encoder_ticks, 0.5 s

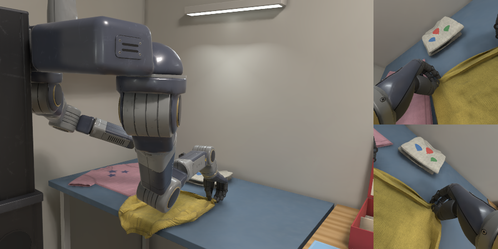R joints -34 43 26 52 -21 -52 11, 647 10 14, 3 6 -100, 99 9 4, 0, tips 17 46 121, 26 57 125, 3 57 125, -13 52 121, -28 54 109. L joints 41 69 -105 70 39 -41 62, 628 219 14, 5 -6 -100, -99 -10 -4, 0, tips 16 -48 120, 24 -58 125, 3 -57 124, -13 -52 122, -28 -54 109. Torso joints 579. Base. Camera -344 -623 484, 78 60 -16, 61 -79 4
1661,2539,2344,2635,1809,1453,2172,0,17,46,121,26,57,125,3,57,125,-13,52,121,-28,54,109,2517,2830,854,2844,2496,1583,2753,0,16,-48,120,24,-58,125,3,-57,124,-13,-52,122,-28,-54,109,579,0,0,2048

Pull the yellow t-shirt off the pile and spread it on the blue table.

1639,2523,2335,2773,1826,1380,2145,0,20,71,107,19,38,117,4,45,120,-13,51,121,-27,53,109,2566,2880,880,2964,2460,1525,2793,0,19,-70,108,20,-39,117,4,-48,120,-13,-52,122,-28,-54,109,579,0,0,2048
